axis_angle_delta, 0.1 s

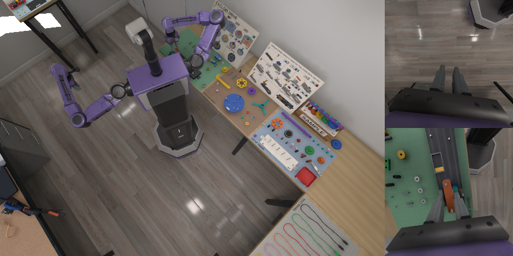R 383 -210 101, -19 -7 -98, -33 94 0, 27. L 334 545 128, 0 0 -100, -99 -13 0, 21. Base. Camera -657 38 1374, 30 -9 -95, -39 -92 -4

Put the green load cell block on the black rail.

right position: 0.0 0.0 3.8
left position: 0.0 0.0 0.0
